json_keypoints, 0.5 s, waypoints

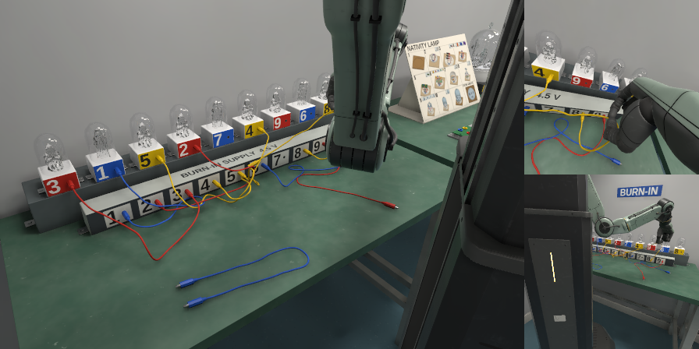R 206 -569 171, 11 9 -99, 57 -82 -1, 0, tips 23 46 129, 26 62 131, 8 54 76, -14 52 68. Base. Camera 9 427 554, 34 -79 -51, -92 -39 0
{"arm": {"points": [192.4, -579.5, 289.8, 200.3, -561.0, 171.1, 211.6, -577.5, 170.9], "thumb": [22.8, 45.8, 129.2], "index": [26.5, 62.0, 131.3], "middle": [8.2, 53.8, 75.9], "ring": [-14.2, 52.0, 67.6]}, "base": [0.0, 0.0, 0.000]}

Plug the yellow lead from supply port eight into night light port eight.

{"arm": {"points": [172.1, -614.5, 280.7, 181.1, -596.7, 161.9, 191.2, -614.0, 161.8], "thumb": [23.3, 54.2, 124.7], "index": [27.1, 53.8, 126.2], "middle": [8.2, 54.0, 76.0], "ring": [-13.8, 51.5, 67.5]}, "base": [-0.1, 0.0, 0.000]}
